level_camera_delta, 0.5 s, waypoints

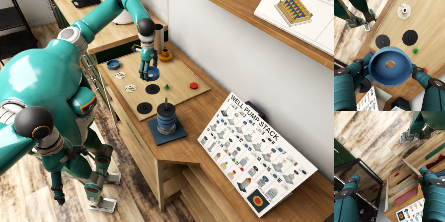R -276 595 283, 0 100 -1, 10 1 99, 126, tips 0 -75 146, 12 74 147, -12 74 147. L -85 686 852, 0 100 0, 43 0 90, 80, tips 0 51 146, 12 -45 147, -12 -46 146. Base. Camera 1730, 0 75 66, 100 1 0

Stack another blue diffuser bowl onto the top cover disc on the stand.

R500500500 L575468334500532500485t500485499i500511499m500512499 B500500500
